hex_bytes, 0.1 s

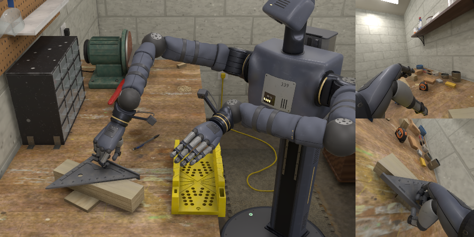R -223 773 1033, -15 99 7, -47 -1 -88, 12, tips 18 28 107, 18 66 108, 7 44 74, -10 40 66, -21 39 59. L 3 622 868, -70 64 -32, 14 56 81, 96, tips 15 10 124, 21 -104 125, 4 -104 126, -13 -104 122, -28 -103 103. Camera 842, 0 50 86, 100 0 0

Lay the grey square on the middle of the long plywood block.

7F28027BD800800800DF3800800800800800800800800800800800800800800800800800800800800800000800800800800800800800800800800800800800800800
